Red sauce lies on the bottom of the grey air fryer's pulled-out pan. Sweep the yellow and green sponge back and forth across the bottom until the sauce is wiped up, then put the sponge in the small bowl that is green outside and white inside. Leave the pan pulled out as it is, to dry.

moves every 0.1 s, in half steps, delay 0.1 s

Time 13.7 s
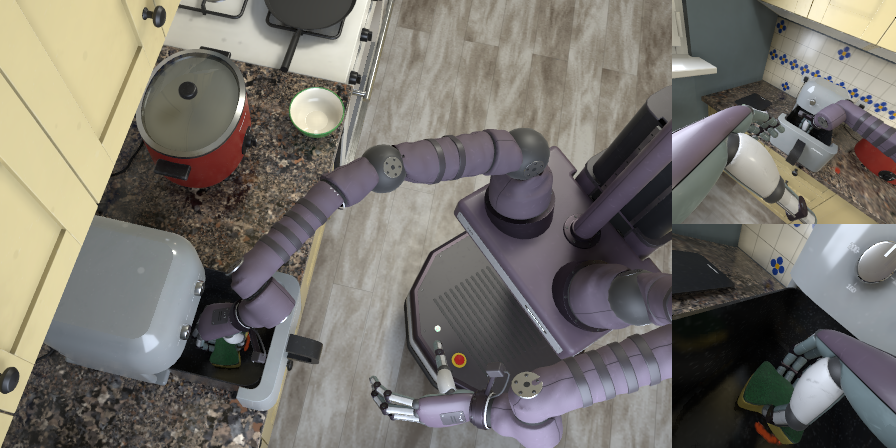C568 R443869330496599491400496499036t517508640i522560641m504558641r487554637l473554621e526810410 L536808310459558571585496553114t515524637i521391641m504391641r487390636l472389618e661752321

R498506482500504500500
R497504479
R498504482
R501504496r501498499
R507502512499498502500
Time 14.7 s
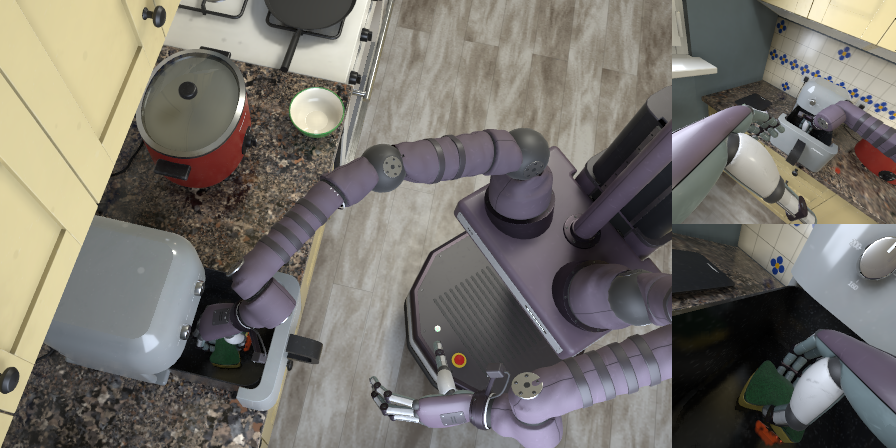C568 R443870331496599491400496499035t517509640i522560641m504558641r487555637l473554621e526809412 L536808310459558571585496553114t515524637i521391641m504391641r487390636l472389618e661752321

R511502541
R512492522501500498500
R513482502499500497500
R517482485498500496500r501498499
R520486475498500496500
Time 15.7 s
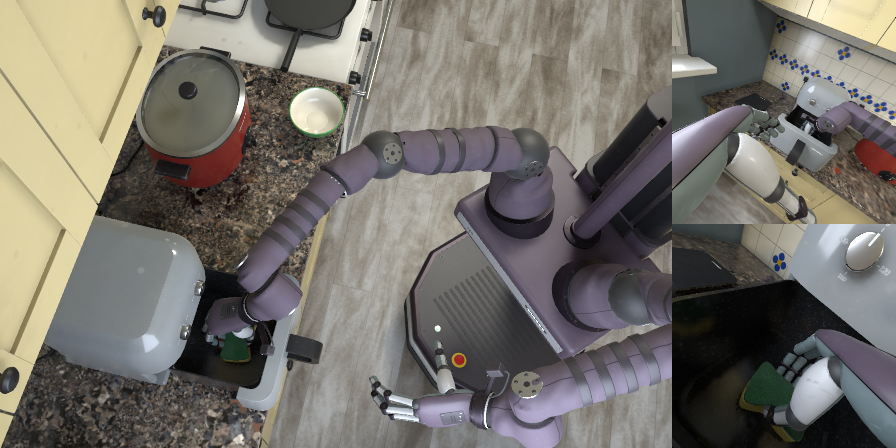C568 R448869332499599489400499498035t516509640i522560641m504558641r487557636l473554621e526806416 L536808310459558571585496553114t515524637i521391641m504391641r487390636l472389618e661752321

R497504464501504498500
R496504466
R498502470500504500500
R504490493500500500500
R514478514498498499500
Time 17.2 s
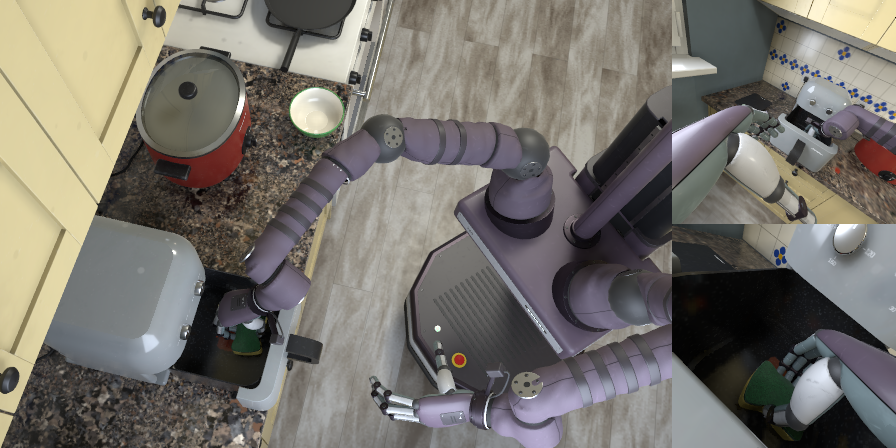C568 R454869337503599489400502497035t516509640i522560641m504558641r487558637l473554621e526802424 L536808310459558571585496553114t515524637i521391641m504391641r487390636l472389618e661752321

R500504500
R496502481500500500500
R492502461
R489502444
R486502435499502502500
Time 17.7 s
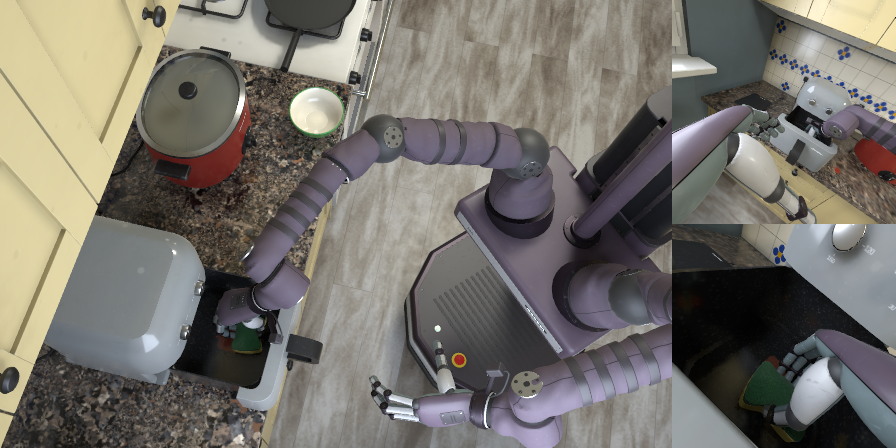C568 R453870337503599489400503497035t516509640i522560641m504558641r487558637l473554621e525803422 L536808310459558571585496553114t515524637i521391641m504391641r487390636l472389618e661752321

R485504432500504500500
R486502438500506500500
R490502450502506501500
R496502485501502503500
R502502523499498504500
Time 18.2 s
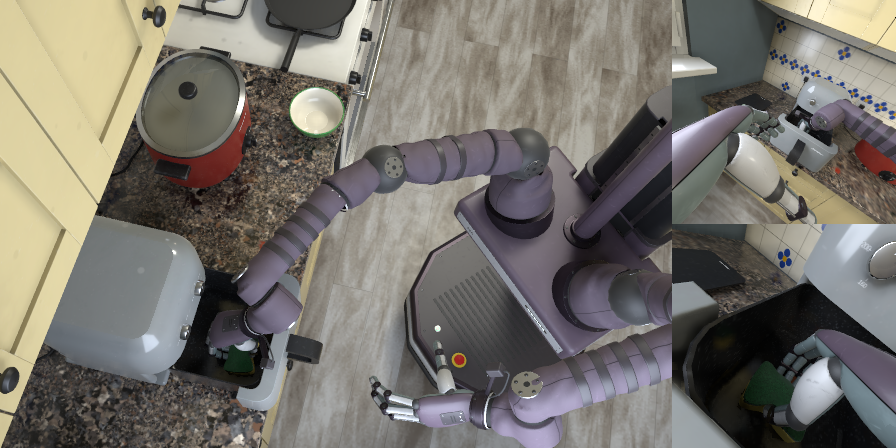C568 R450870325503599489400503500035t516509640i522560641m504558641r487558637l473554621e527809408 L536808310459558571585496553114t515524637i521391641m504391641r487390636l472389618e661752321

R506502559499494504500
R507502582
R507502587502498501500
R503504577502500501500
R495504535502500501500
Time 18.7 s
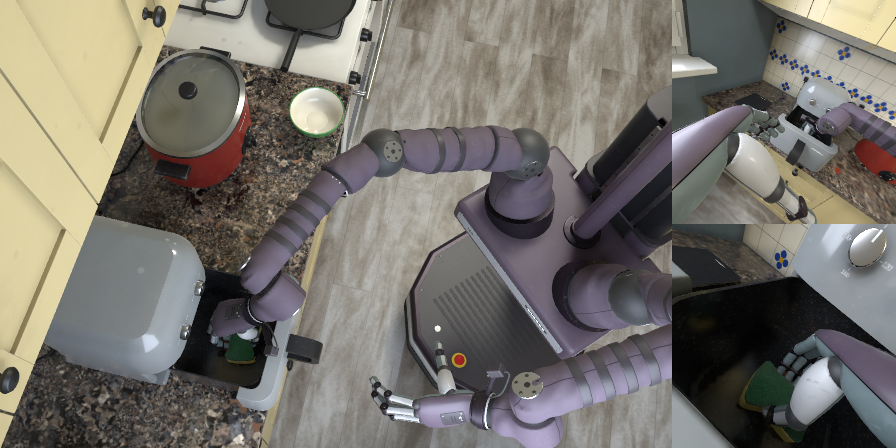C568 R451869334501599489400501498035t516509640i522560641m504558641r487558637l473554621e526804418 L536808310459558571585496553114t515524637i521391641m504391641r487390636l472389618e661752321

R486504493501500503500
R475502452502500504500
R467502427502502504500
R467502420502506504500
R472502431502508504500
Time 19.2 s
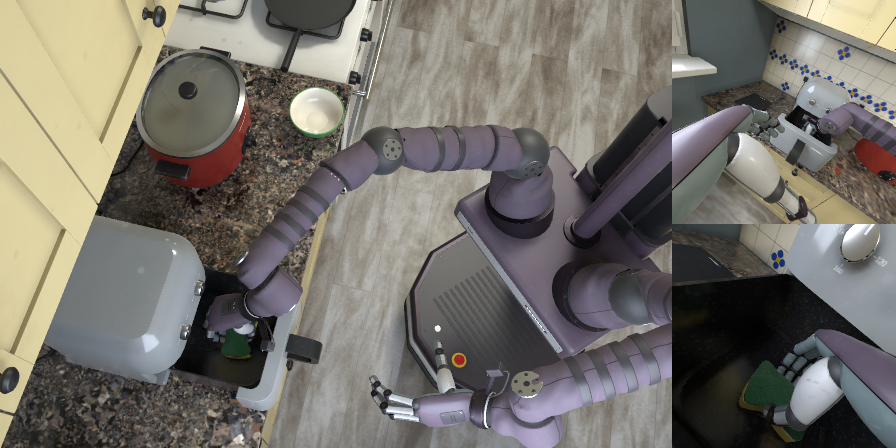C568 R447870333500599490400499498035t516509640i522560641m504558641r487558637l473554621e525806416 L536808310459558571585496553114t515524637i521391641m504391641r487390636l472389618e660752321

R485502468501504503500
R498502511499498504500
R507502551499496504500
R510502574499494504500
R510504582
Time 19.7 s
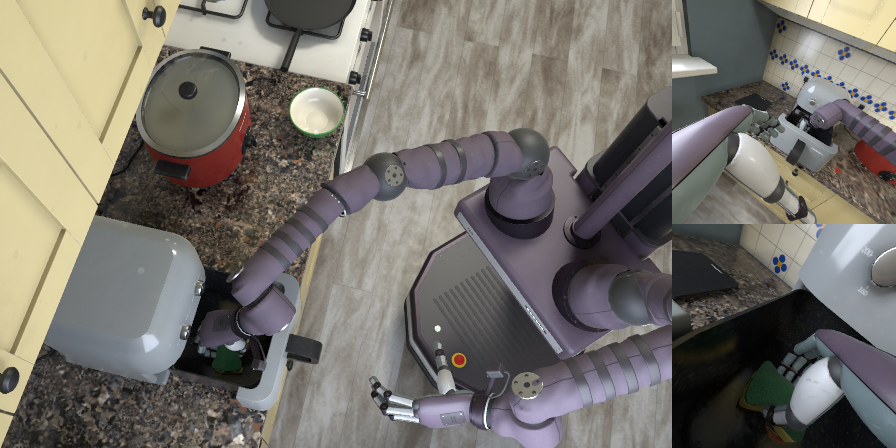C568 R444869327497599490400497500035t516509640i522560641m504558641r487558637l473554621e526810408 L536808310459558571585496553114t515524637i521391641m504391641r487390636l472389618e661752321

R510504572502498501500
R509504540501500498500
R507504507
R506502477499500497500
R507502461499500497500
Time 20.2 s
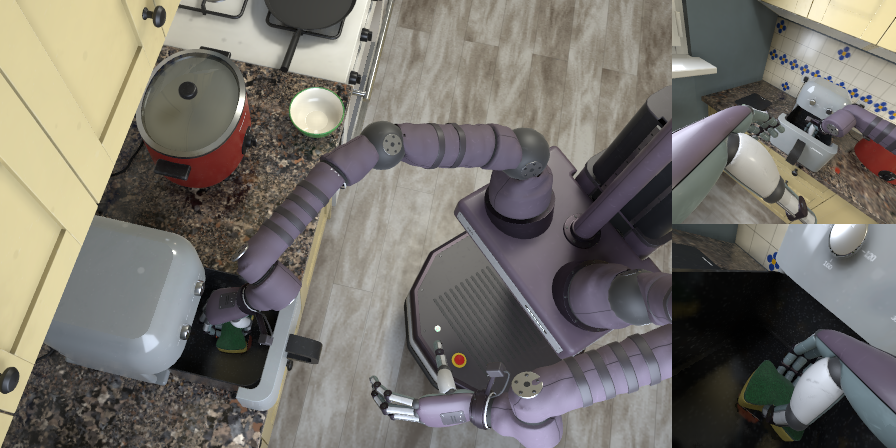C568 R446870338497599490400496498035t517509640i522560641m504558641r487558637l473554621e525804420 L536808310459558571585496553114t515524637i521391641m504391641r487390636l472389618e661752321

R507502457498500496500
R509502458
R507504471
hold
hold
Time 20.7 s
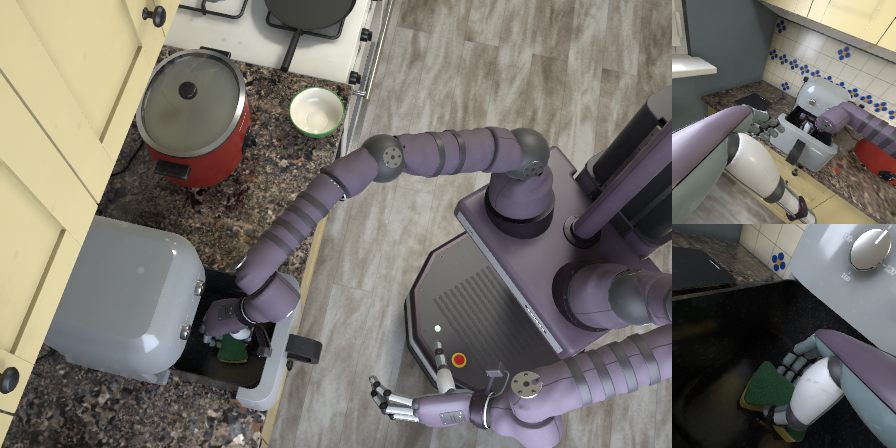C568 R447870331499599490400498498035t515509640i522560641m504558641r487558637l473554621e526807414 L536808310459558571585496553114t515524637i521391641m504391641r487390636l472389618e661752321

hold
hold
R509482501497504505500
R517462507495510511500
R527436513490516518500
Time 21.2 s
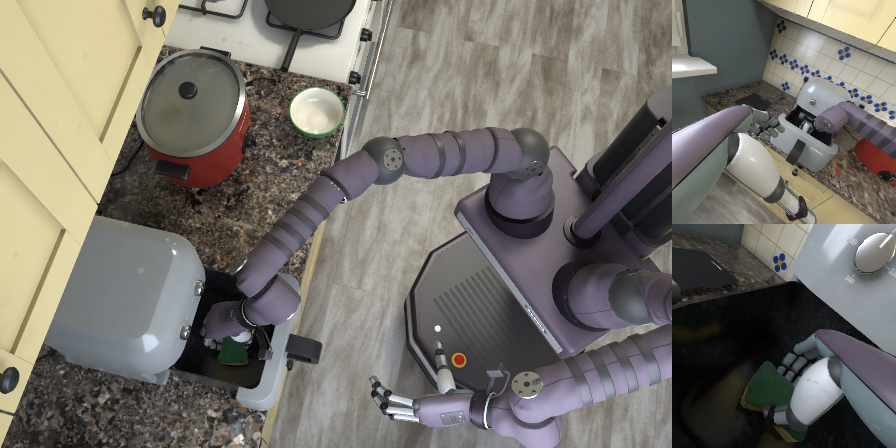C568 R447869331498599489400498498035t515509640i522560641m504558641r487558637l473554621e526807413 L536808310459558571585496553114t515524637i521391641m504391641r487390636l472389618e661752321

R534416521487520523500
R536408525486520524500e528420545 L503498502
R538408526486520524500e531424540
R537410527487520523500e533430537
R536410529485520522500
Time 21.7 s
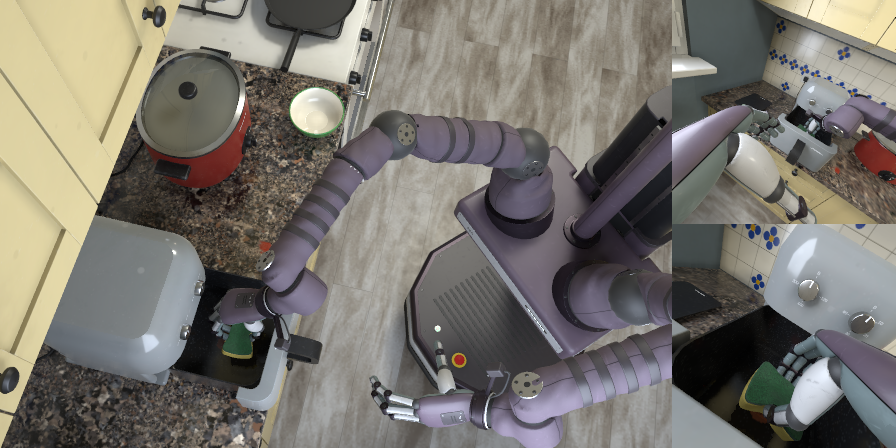C568 R452855334483597483402484511035t515509640i522560641m504559641r487558637l473554621e530792422 L536808310459558571585496553114t515524637i521391641m504391641r487390636l472389618e661752321

R537410535485522522500
R538408540484522520500
R539408550484524520500
R537408559485524519500
R534418564486522517500
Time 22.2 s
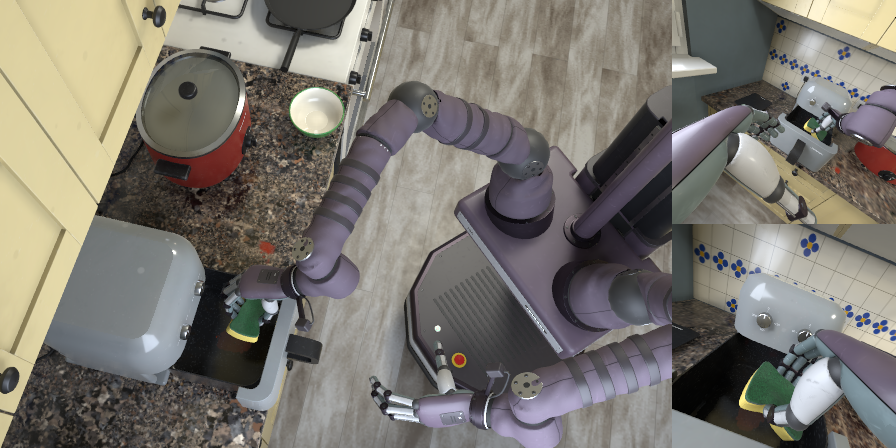C568 R458837340465591476408472528035t515509640i522560641m504559641r487558637l473554621e539778429 L536808310459558571585496553114t515524637i521391641m504391641r487390636l472389618e660752321

R532430567488522514500
R531442579491520510500
R534448593492522509500
R537458614494522508500
R539468628496522507500
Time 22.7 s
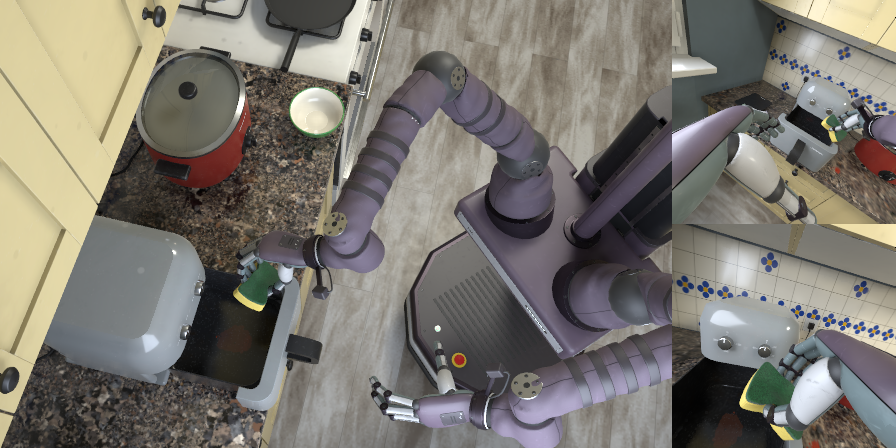C568 R464823354453585475417466544035t515509640i522560641m504559641r487558637l473554621e550767439 L536808310459558571585496553114t515524637i521391641m504391641r487390636l472389618e660752321

R539482639498522503500
R536494643499522502500
R535504644502522501500
R534512643503520499500
R534518643504518498500
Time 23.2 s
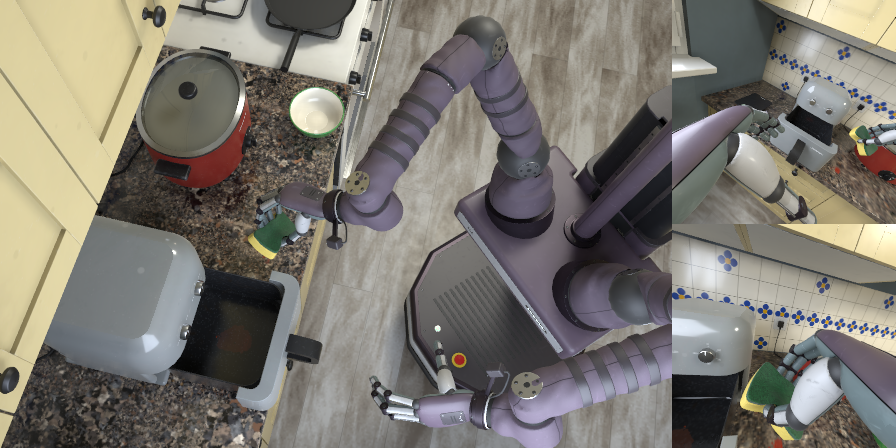C568 R470819381446582480425465556035t515509640i522560641m504559641r487558637l473554621e568757450 L536808310459558571585496553114t515524637i521391641m504391641r487390636l472389618e660752321

R533524645505518496500
R531528644506518494500
R529532643507518493500
R529534640507518493500
R529538640507518490500
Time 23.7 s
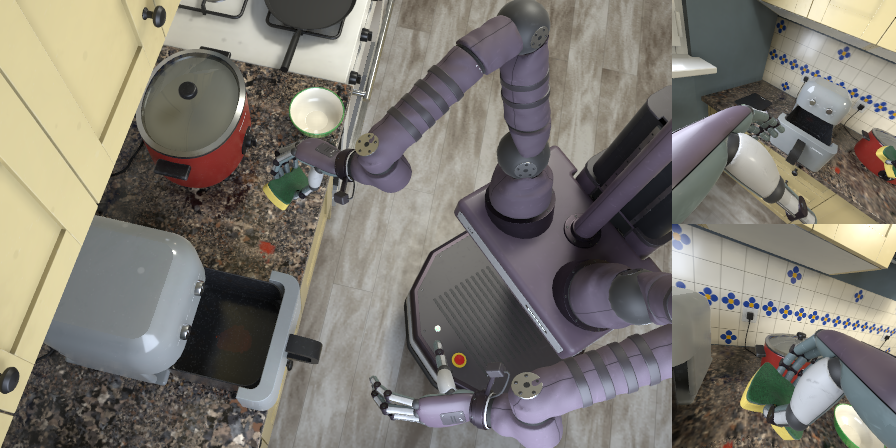C568 R476824410446584490432464564035t515509640i522560641m504559641r487558637l473554621e586751455 L536808310459558571585496553114t515524637i521391641m504391641r487390636l472389618e660752321

R530540638507516490500
R527544639508516488500
R526548636509516487500e529496493
R525552635508516484500
R524558632508518481500
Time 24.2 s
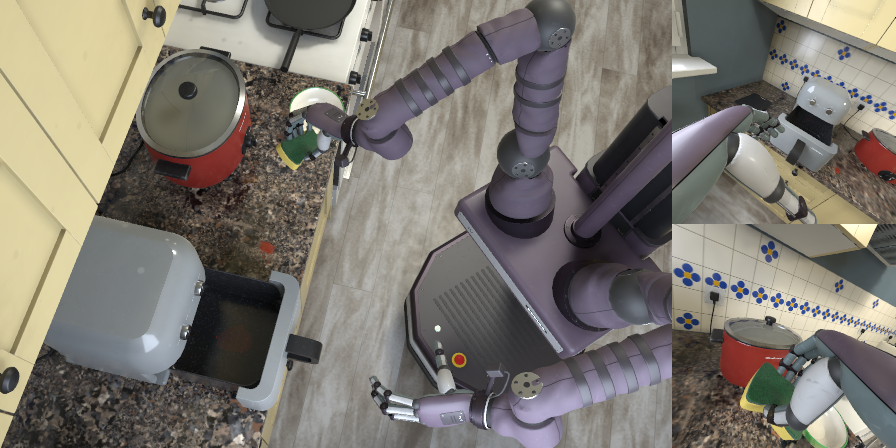C568 R481833438452587500437466570035t515509640i522560641m504559641r487558637l473554621e596749455 L536808310459558571585496553114t515524637i521391641m504391641r487390636l472389618e660752321

R522562628509518480500
R520566620508516477500
R517568608508514477500
R513560588506512480500
R510548564506510484500
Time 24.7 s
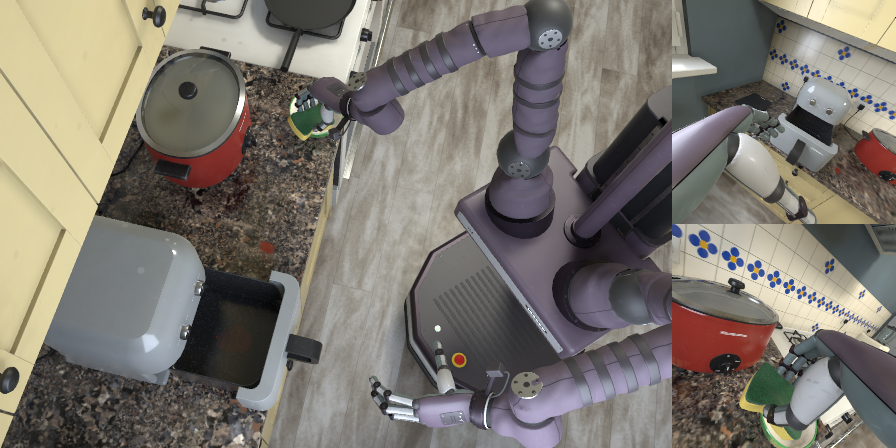C568 R486846463465593509441470575035t515509640i522560641m504559641r487558637l473554621e594750456 L536808310459558571585496553114t515524637i521391641m504391641r487390636l472389618e660752321

R506530538
hold
R503504507
hold
hold
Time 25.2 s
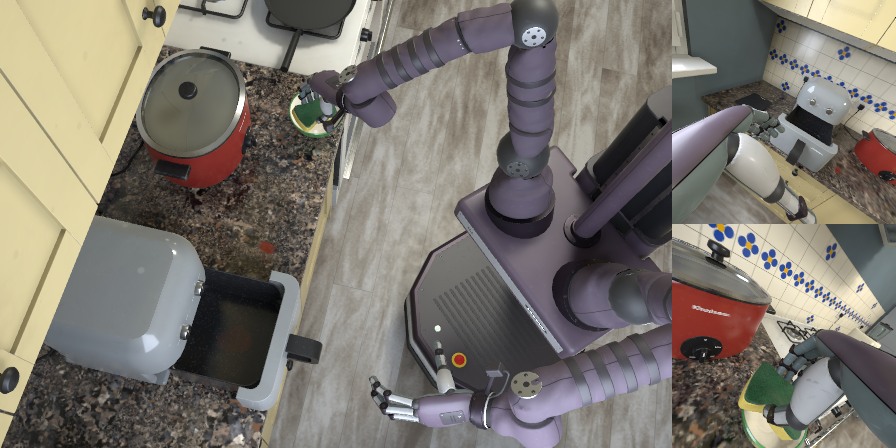C568 R487852471472595513442473577035t515509640i522560641m504559641r487558637l473554621e589751458 L536808310459558571585496553114t515524637i521391641m504391641r487390636l472389618e660752321

hold
R505510513502502497500
R507524526502504494500
R508544539502508489500
R505558542503508488500
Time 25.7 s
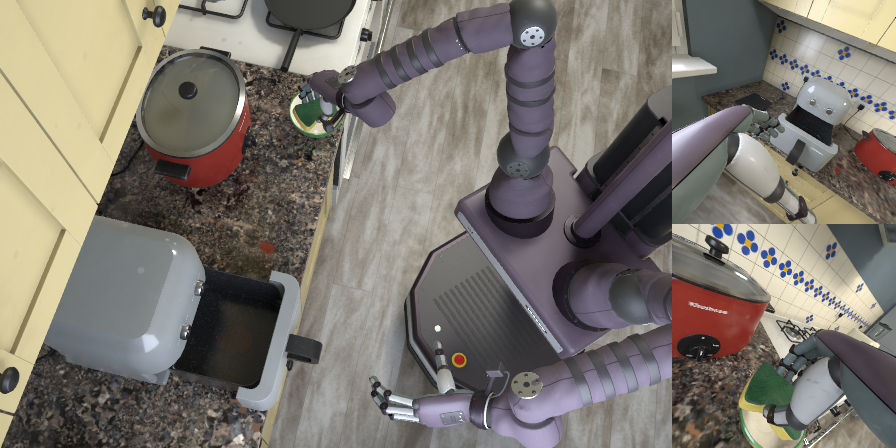C568 R488854473473595514442473577035t515509640i522560641m504559641r487558637l473554621e588751458 L536808310459558571585496553114t515524637i521391641m504391641r487390636l472389618e660752321

R505564535503508488500
R503564524
R503554514502502494500
R503544507
R503528502
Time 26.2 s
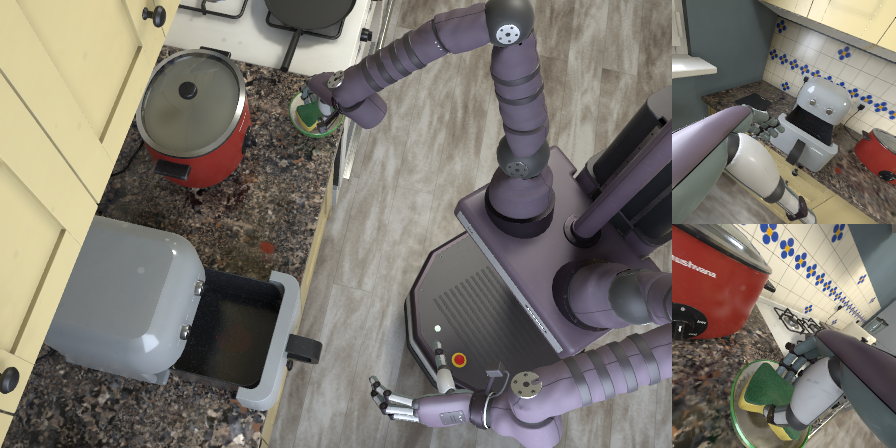C568 R488866479481597516444476579035t515509640i522560641m504559641r487558637l473554621e579755461 L536808310459558571585496553114t515524637i521391641m504391641r487390636l472389618e660752321

hold
hold
hold
hold
hold
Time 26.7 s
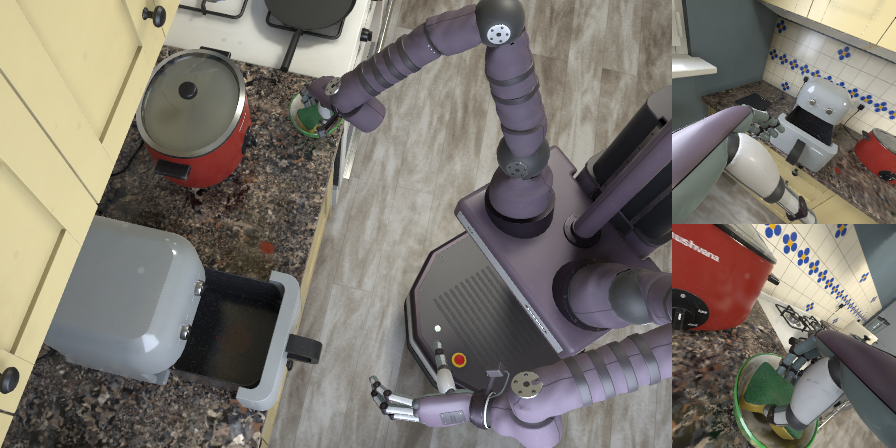C568 R488870480482597517443476579035t515509640i522560641m504559641r487558637l473554621e576757462 L536808310459558571585496553114t515524637i521391641m504391641r487390636l472389618e660752321

Ri499497499m500498499
Rt500504500i500504500m500506500r500506500l499509502
Rt499494500i500518500m500515500r501515500l499524502
Rt499488500i500520500m501526500r501528499l500530500
Rt499489499i499521499m501521499r501523498l501522499
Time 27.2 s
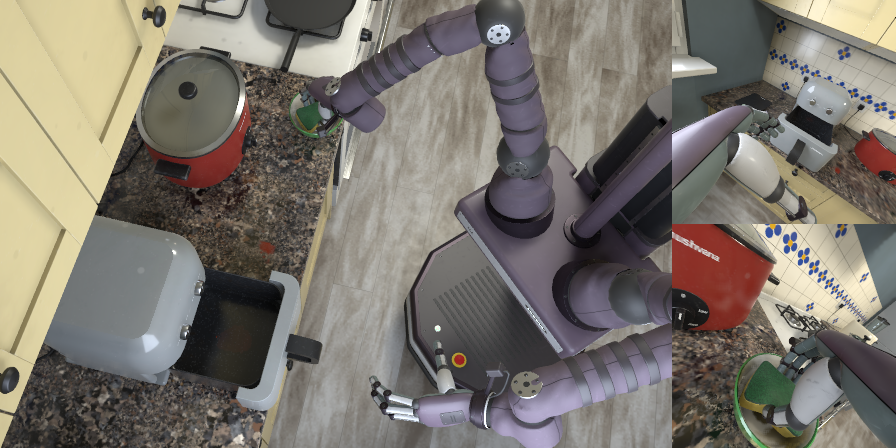C568 R488870480482597517443476579046t516506640i522568642m503567642r487566637l472565623e576757462 L536808310459558571585496553114t515524637i521391641m504391641r487390636l472389618e660752321

Rt500492499m500515499r500516498l501512499
Rt500498499i500506499m500504499r500505499l500507499
Rr500501500
R502494501t500501500r500499501
R504476501
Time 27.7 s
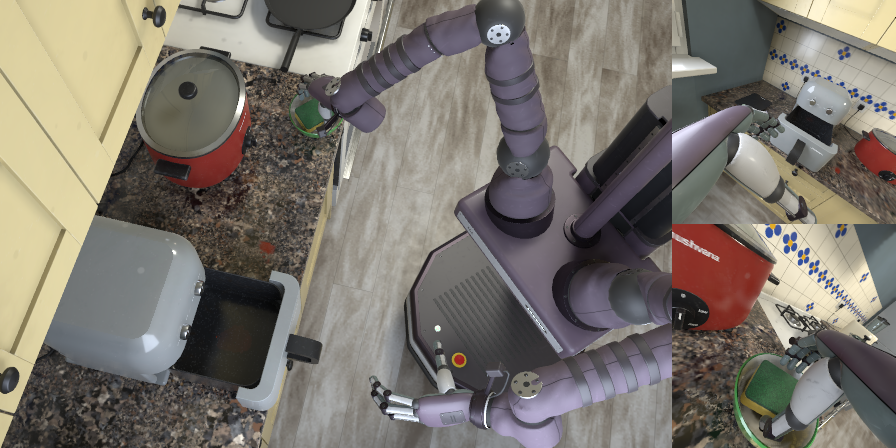C568 R488870480482597517443476579078t515495639i521588641m504588640r488590635l473590621e576757462 L536808310459558571585496553114t515524637i521391641m504391641r487390636l472389618e660752321

R504450501r500499500
R508416498499500504500
R515388496502500508500
R527370492502500516500
R541362486503498521500
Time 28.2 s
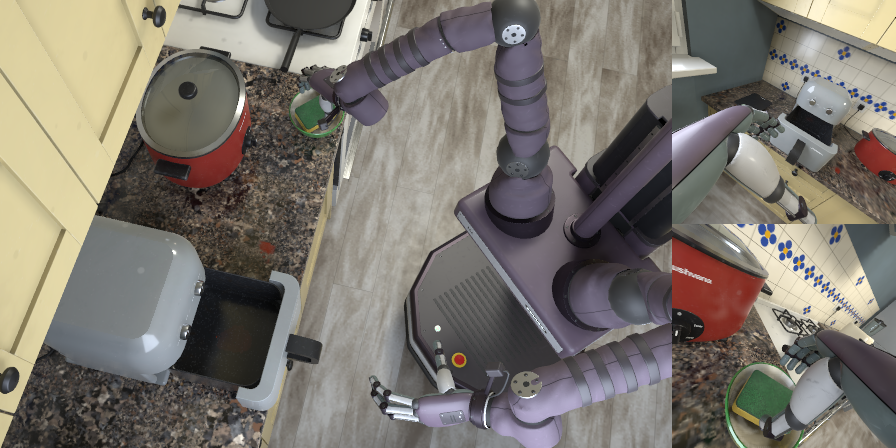C568 R489859480480597517444475579077t515496639i521588640m504588640r488588636l473591621e584753460 L536808310459558571585496553114t515524637i521391641m504391641r487390636l472389618e660752321

R553368483502498530500e641470445
R559380480502496533500e643480442
R556408482502498533500
R546436485502498526500
R530464491
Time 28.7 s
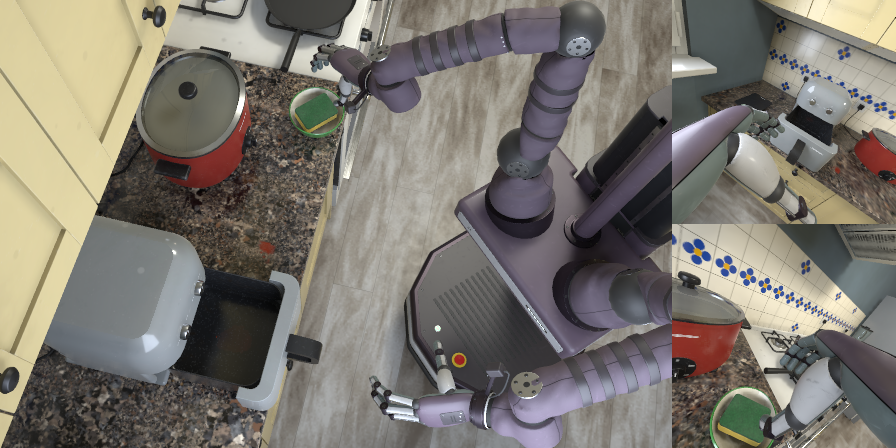C568 R497834476462591518449463578077t515496639i521588640m504588640r488588636l473591621e610747450 L536808310459558571585496553114t515524637i521391641m504391641r487390636l472389618e660752321

R515482496
R506494499501500503500
hold
hold
hold
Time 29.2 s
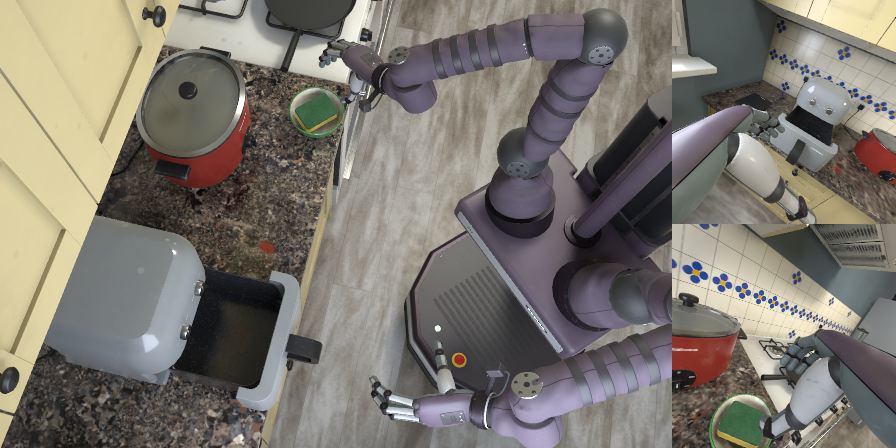C568 R500830475456588518451459577077t515496639i521588640m504588640r488588636l473591621e617747447 L536808310459558571585496553114t515524637i521391641m504391641r487390636l472389618e660752321

hold
hold
R502498501
hold
hold
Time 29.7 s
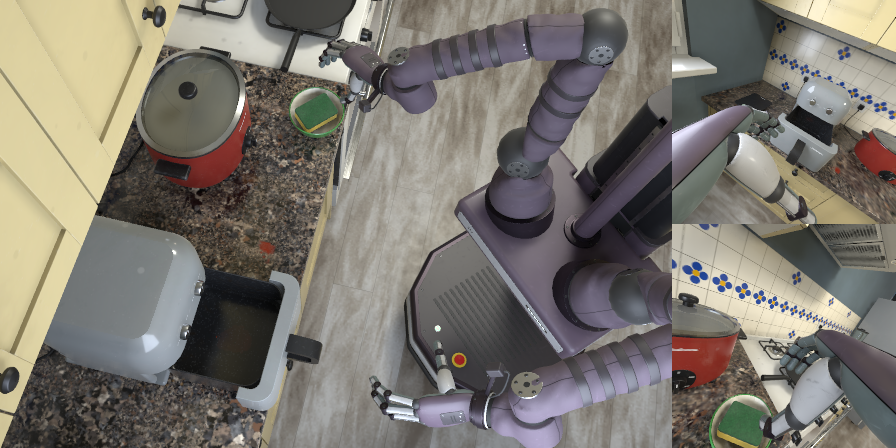C568 R500830475456588518451459577077t515496639i521588640m504588640r488588636l473591621e617747447 L536808310459558571585496553114t515524637i521391641m504391641r487390636l472389618e660752321

hold
hold
hold
hold
hold
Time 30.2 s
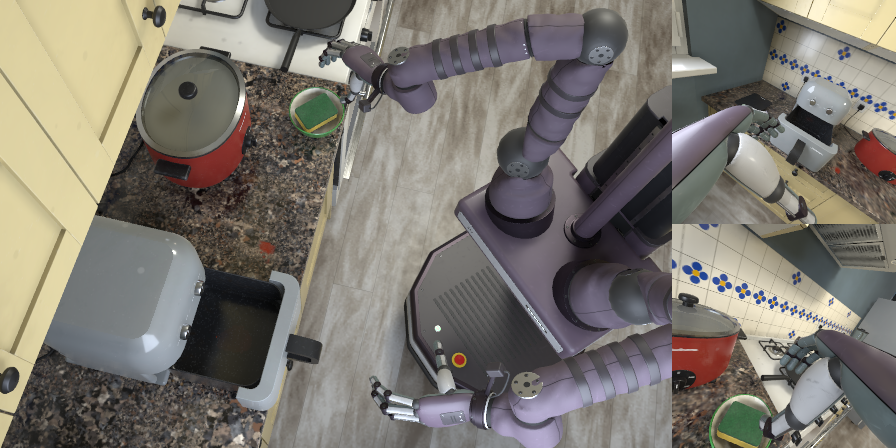C568 R500830475456588518451459577077t515496639i521588640m504588640r488588636l473591621e617747447 L536808310459558571585496553114t515524637i521391641m504391641r487390636l472389618e660752321

hold
hold
hold
hold
hold
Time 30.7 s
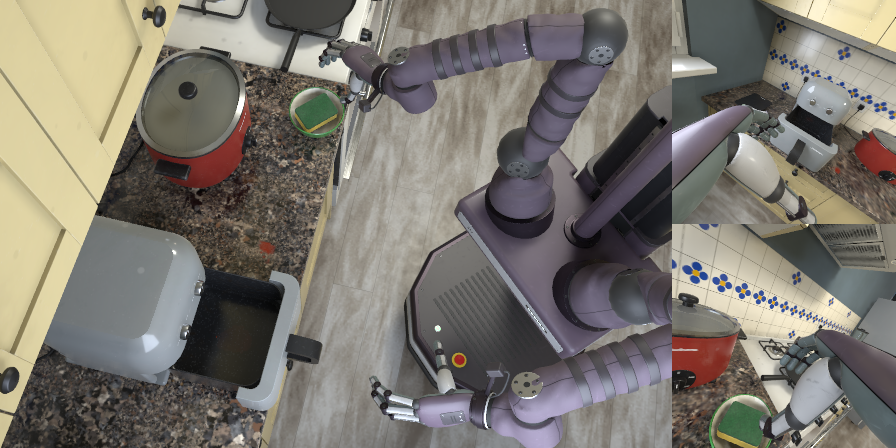C568 R500830475456588518451459577077t515496639i521588640m504588640r488588636l473591621e617747447 L536808310459558571585496553114t515524637i521391641m504391641r487390636l472389618e660752321

done
